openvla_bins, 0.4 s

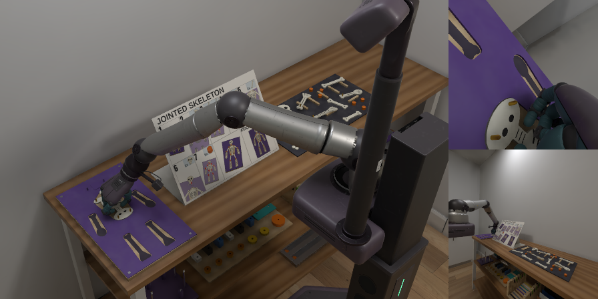R -338 188 1824, -13 59 80, -75 47 -47, 12, tips 17 28 107, 18 66 107, 6 43 74, -10 41 65, -22 40 58. Base. Camera 1364, 0 -75 -66

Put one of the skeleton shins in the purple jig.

132 107 107 128 130 130 33 128 128 128 128 128 128 128 128 128 128 127 128 128 127 129 128 128 128
